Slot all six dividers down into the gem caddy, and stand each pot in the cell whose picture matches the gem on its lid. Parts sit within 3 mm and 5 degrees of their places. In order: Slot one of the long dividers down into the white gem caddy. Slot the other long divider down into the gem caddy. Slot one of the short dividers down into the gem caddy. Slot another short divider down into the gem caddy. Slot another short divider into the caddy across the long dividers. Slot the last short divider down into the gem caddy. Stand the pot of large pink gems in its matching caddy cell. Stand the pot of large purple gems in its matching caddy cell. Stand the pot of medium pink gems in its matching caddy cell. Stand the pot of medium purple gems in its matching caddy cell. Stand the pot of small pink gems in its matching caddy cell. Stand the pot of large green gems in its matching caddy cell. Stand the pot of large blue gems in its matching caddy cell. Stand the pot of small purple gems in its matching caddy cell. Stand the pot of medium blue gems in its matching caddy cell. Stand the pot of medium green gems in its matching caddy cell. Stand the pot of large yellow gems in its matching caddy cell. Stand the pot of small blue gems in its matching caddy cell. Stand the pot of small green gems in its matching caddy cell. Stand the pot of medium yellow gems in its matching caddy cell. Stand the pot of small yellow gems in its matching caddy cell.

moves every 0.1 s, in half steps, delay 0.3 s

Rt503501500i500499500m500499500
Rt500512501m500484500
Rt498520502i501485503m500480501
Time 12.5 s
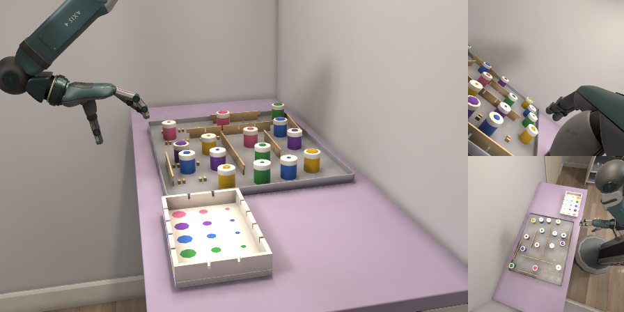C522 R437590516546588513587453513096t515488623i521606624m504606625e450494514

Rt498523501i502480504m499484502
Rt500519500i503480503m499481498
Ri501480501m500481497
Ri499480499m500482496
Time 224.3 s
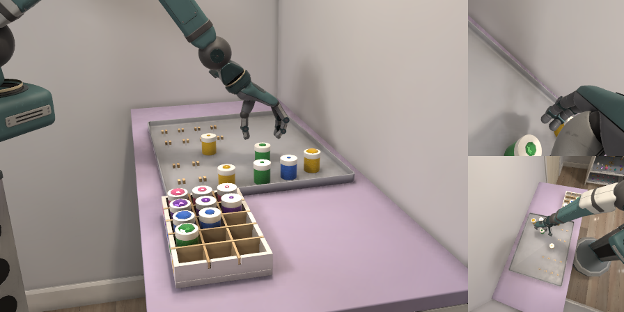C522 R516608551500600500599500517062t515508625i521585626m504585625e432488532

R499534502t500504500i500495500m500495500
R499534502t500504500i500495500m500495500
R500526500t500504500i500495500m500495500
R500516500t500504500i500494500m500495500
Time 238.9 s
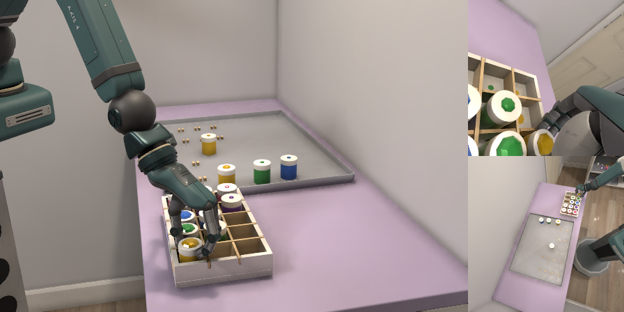C522 R481615431495599491585500447035t515519625i521568625m504569626e419489479

R511440522500496500500t500490500i500515500
R523444545502492501500t500495500
R537466570503488499500
R543490588503484499500
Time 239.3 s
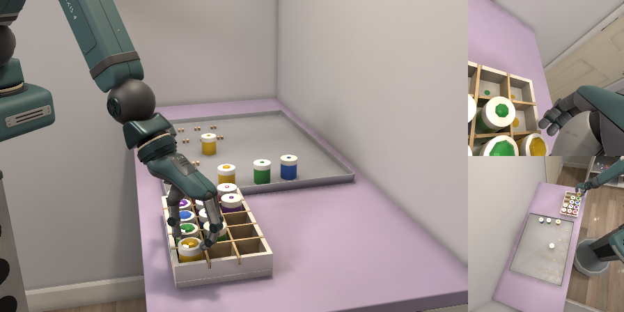C522 R482607432495599491585500448059t515508625i521582626m504582626e416485483

R547504597503482499500
R552506597504482497500
R552506600504482497500
R551506601504482497500
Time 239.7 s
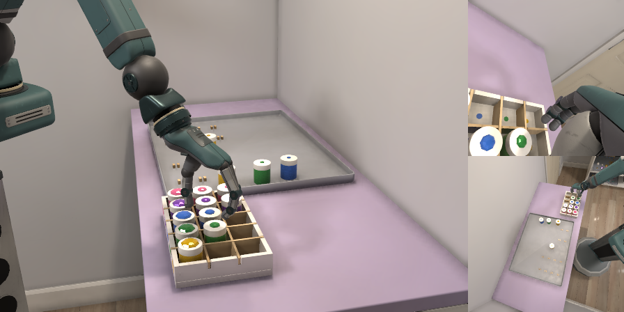C522 R490603448496600492590500457062t515508625i521585625m504585626e418481491

R550506600503482499500
R550506600503482499500
R551506601503482499500
R551506601504484497500
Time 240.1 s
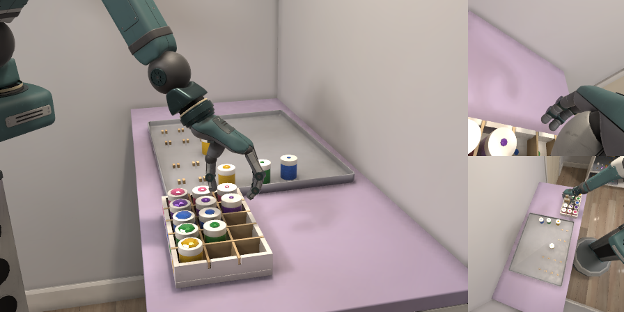C522 R500604468498600494595500469062t515509625i521585625m504585626e423482498

R550506603505484498500
R550506600504484500500
R550506600503484499500
R550504600503484499500
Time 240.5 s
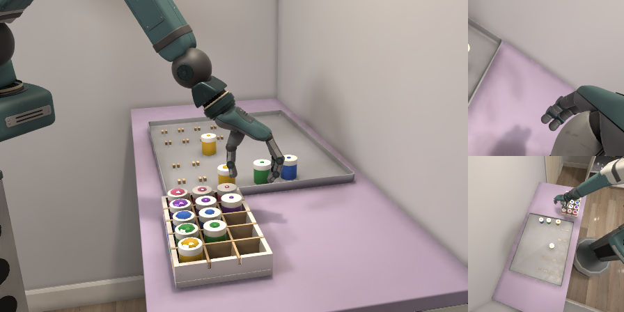C522 R510606488499600496598500481062t515509625i521585625m504585626e428484506

R550504600503484499500
R550504600503486499500
R547506597504488497500
R544506590503488499500
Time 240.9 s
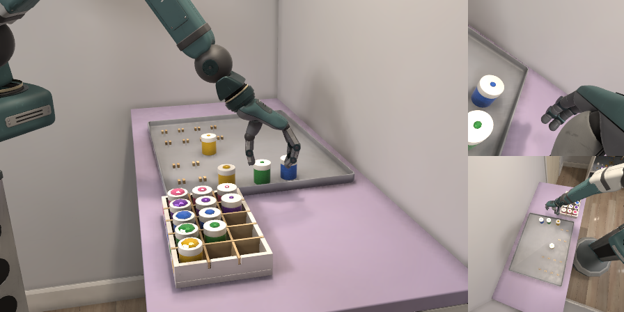C522 R520607508499600498600500492062t515509625i521585625m504585626e433488514

R534504571503490499500
R525502550503494499500
R512500527
hold
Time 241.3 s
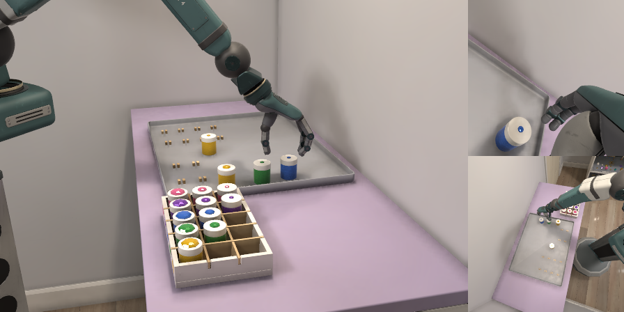C522 R529608525499600499600501501062t515509625i521585625m504585626e437493521

hold
hold
R499512502t500504500i500495500m500495500
R501526503
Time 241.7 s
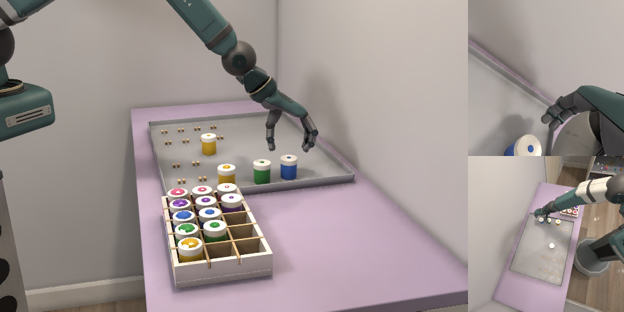C522 R530608528500600500600500502062t515509625i521585625m504585626e438494523

R502536501t500504500i500495500m500495500
R502534501t500504500i500495500m500494500
R500526500t500504500i500495500m500494500
R500516500t500504500i500495500m500494500
R500508500t500504500i500495500m500494500
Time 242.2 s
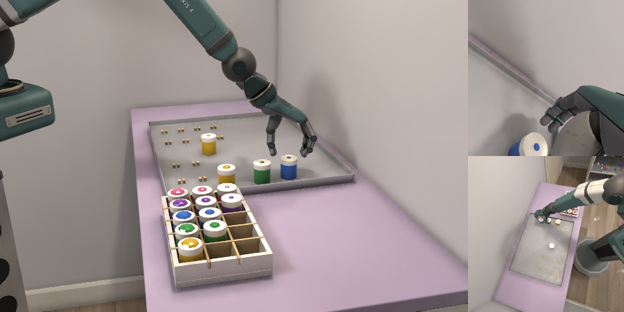C522 R530613529500600500600500502053t515512625i521580625m504580626e441498523

R500504500t500504500i500495500m500494500
Rt500505500i500495500m500494500
Rt500505500i500495500m500494500
Rt500501500i500495500m500499500
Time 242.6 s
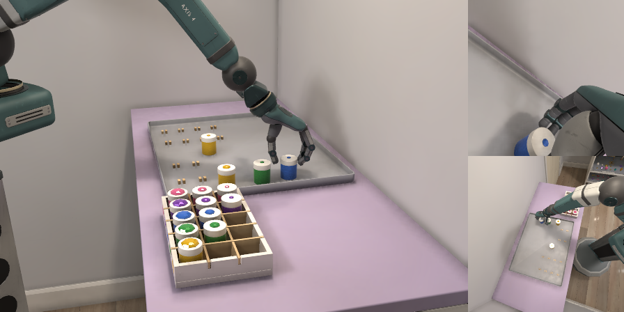C522 R530617529500600500600500502041t515517625i521574625m504573626e442500523

Ri500495500
Rt500505499i500498500m500497499
Rt500511498i500496499m501495498
R500496500t501513498i500495498m501494498
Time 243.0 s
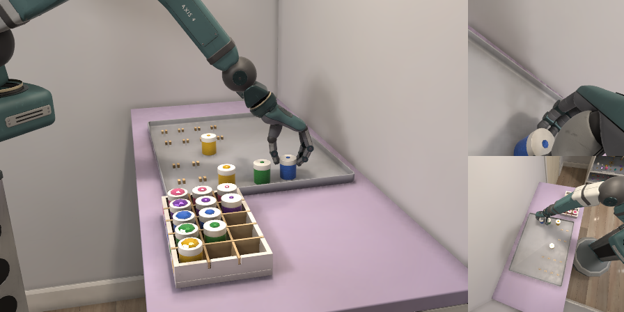C522 R531617529500600500600500502036t515518625i521569626m504570626e442500523

R500480500
R497460496i499494498
R491442479500502500500
R482434458500506500500
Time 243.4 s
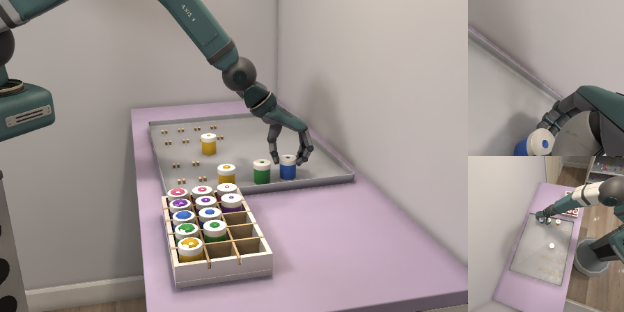C522 R530616529500600500600500502034t515520625i521568625m504569626e441499523

R469448433500512500500
R459466413500516500500
R457480401499518502500
R457484396499520502500t501513498i500494499m500494499
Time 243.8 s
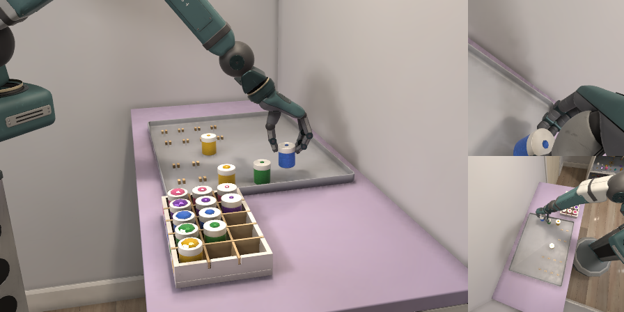C522 R528605523500600500600500499034t515520625i521568625m504569626e435490520

R455486395499520502500t501514497i500493498m500493498
R453488394500522500500t501513498i500494499
R453486394500522500500t501514497i500493498
R453486394499520502500t500513498i500494499m500494498
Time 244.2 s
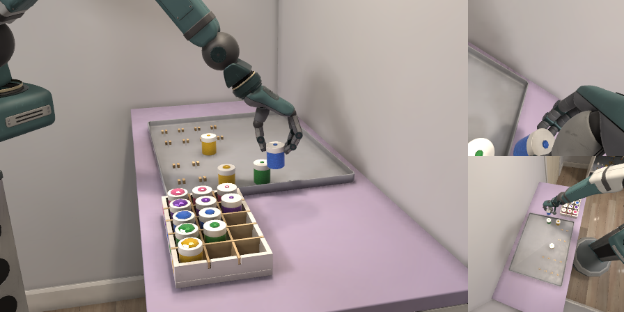C522 R519601504500600500599500486033t516520625i521568625m504569626e429484512

R453486394499520502500t500514497i499493498
R453486394500522500500t500512498i499494499
R454488397500522500500t500514497i499493498m500493498
R458492406499520502500t500512498m500494498
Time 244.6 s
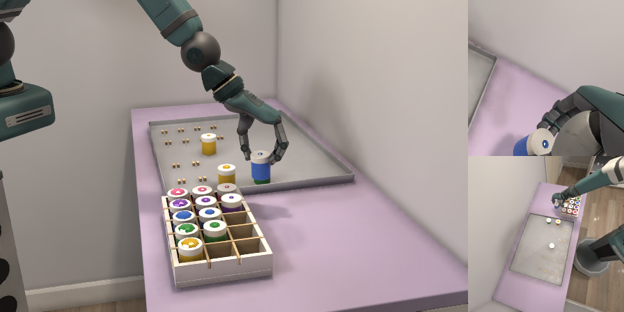C522 R510598483500600500596500471033t516520625i522568625m504569626e423480504

R470506431499514502500t500514497
R482518458t501515497i500492498m501493498
R492518482t500514497i500493498
R495508493500502500500t500511498i500495499m501494498
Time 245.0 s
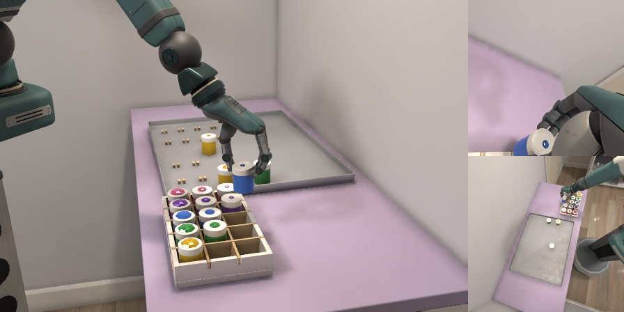C522 R502596464500600501590500457033t516520625i521568625m503569626e419479497

hold
hold
R502506501496494503500
R504516502494490503500
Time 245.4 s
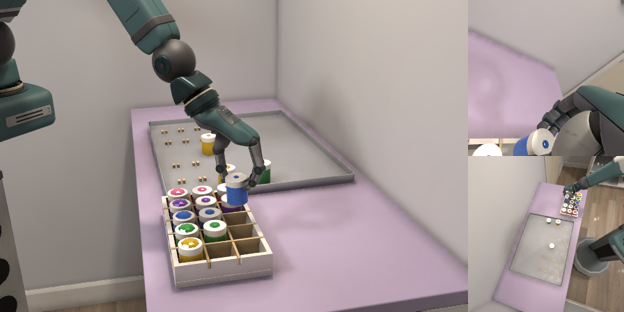C522 R500599460500600501589500455033t516520625i521568625m504569626e420480496

R504528502494492503500
R502536501496494503500
R499542502
R499544502
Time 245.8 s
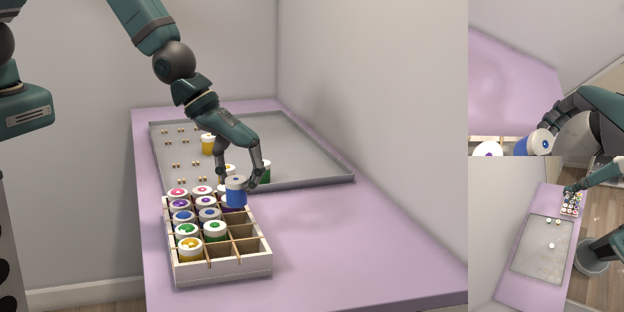C522 R500601461498600498591501459033t516520625i521568625m504569626e421482495

R500542500
R500536500
R500528500
R500520500
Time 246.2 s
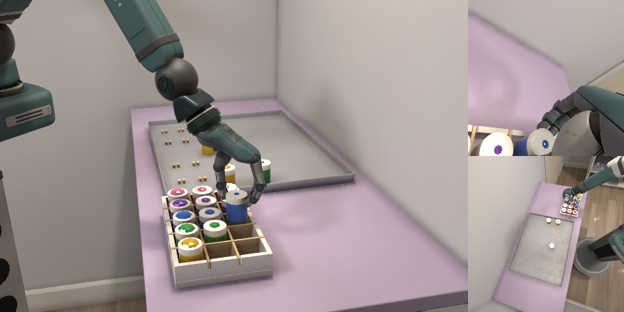C522 R500609461497600497592501461033t516520625i521568625m504569626e426487493

R500510500
hold
hold
R500504500t500506499i500497499m500497499
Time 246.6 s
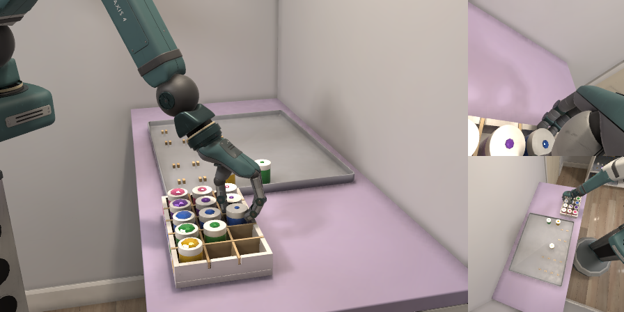C522 R500615461498600497592501461033t515520625i521568625m504569626e428490492

Rt500499500i500499500m500499500
Rt500498500i500502500m500502500
R500496500t500496500i500505500m500504500
R499476502t500491500i500513500m500513500
R501458507500498500500t500487499i500516500m500516499
R508458536500494500500t500493500i500512500m500512499
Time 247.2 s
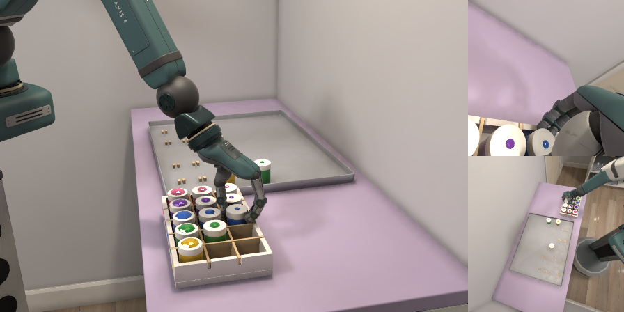C522 R500615461498600497592501461037t515518625i521569625m504570626e428490492

R515470568501488498500m500505499
R522484592501484498500i500501500
R525492600503482499500
R523496604503482499500
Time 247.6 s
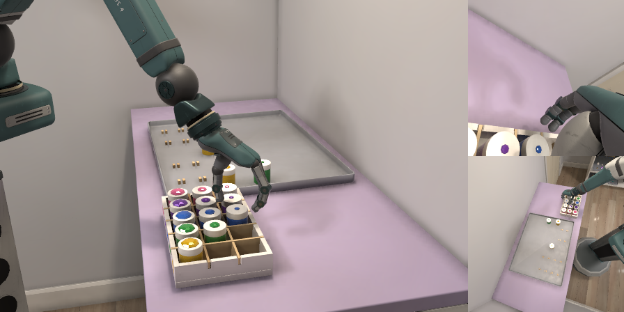C522 R501608465498600497593501463063t515507624i521585625m504585625e425485497

R524496605503482499500
R524494605503482499500
R524494605503482499500
R523494607503482499500
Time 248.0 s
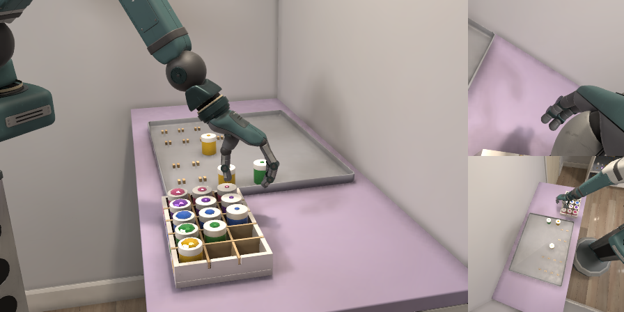C522 R506606485499600498597500475062t515508625i521585625m504585625e426483506

R524496605503482499500
R524496602503482499500
R522500592503484499500
R514512565503490499500
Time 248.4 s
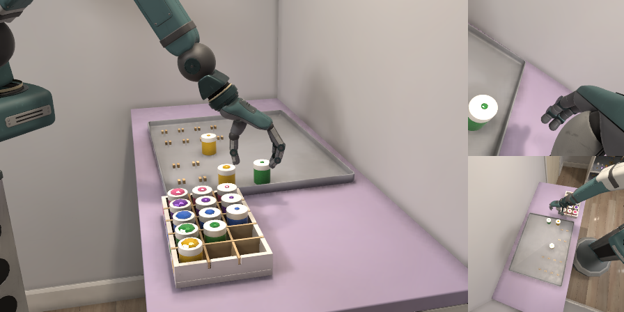C522 R510605505500600499599500488062t515508625i521585625m504585625e428483514

R507524538502494501500
R502520517
hold
R499500502501500498500
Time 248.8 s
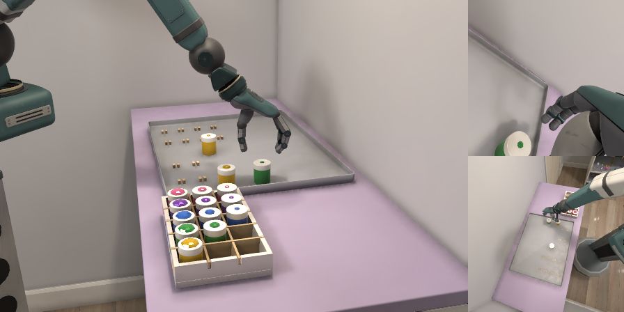C522 R514606521500600500600500497062t515508625i521585625m504585625e431485520

hold
R500500500
R500502500t500505500i500495500m500495500
R502512501
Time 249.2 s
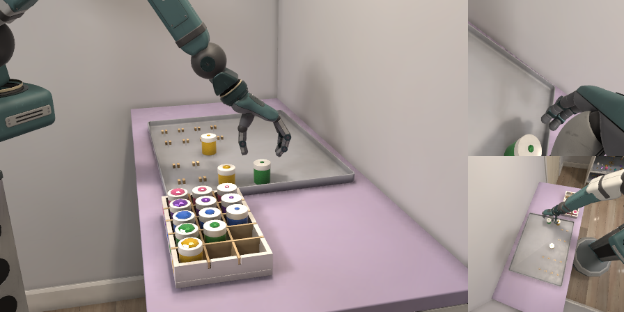C522 R514608522500600500600500498062t515508625i521585625m504585625e431486520

R502526501i500495500m500495500
R502534501t500504500i500495500m500495500
R499534502t500504500i500495500m500495500
R499526502t500504500i500495500m500495500
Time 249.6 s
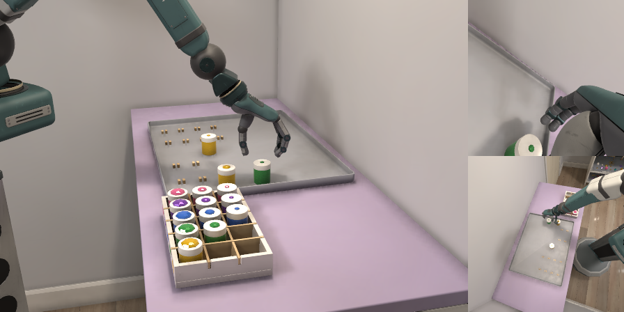C522 R514610522500600500600500498054t515512625i521581625m504581625e433488520

R500516500t500504500i500495500m500495500
R500508500t500504500i500495500m500495500
Rt500504500i500495500m500495500
Rt499505500i500495500m500495500
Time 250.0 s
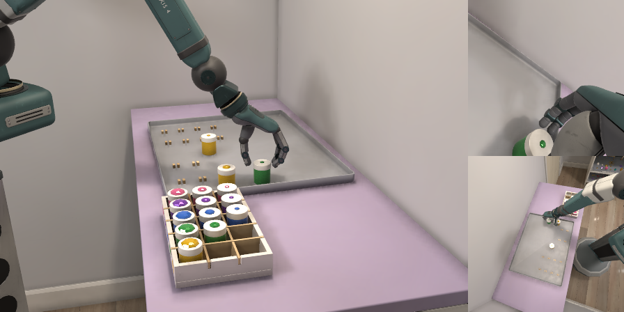C522 R514616523500600500600500498044t516516625i521575625m504576625e435491520

R500500500t499505500i500495500m500495500
Rt499500500i500498500m500501500
Rt501505499i500498499m500499499
Rt501511498i499495499m500497499
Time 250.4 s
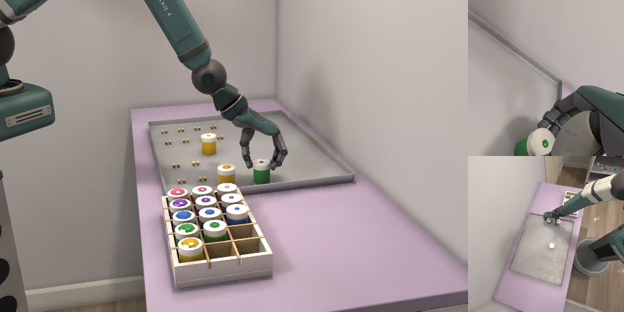C522 R514616522500600500600500498035t515520625i521570625m504571625e436491520

Rt501515497i499493498m500495499
R500496500t501509498i500495499m500496499
R499480497
R499462490
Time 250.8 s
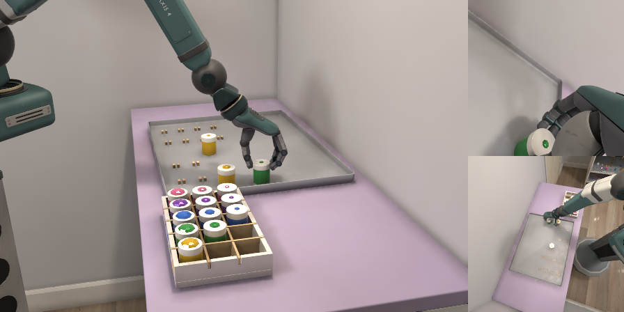C522 R514617522500600500600500498034t515521624i521569625m504571625e436491520

R495452463500506500500
R489454432500514500500
R484462409500518500500
R481470398500520500500
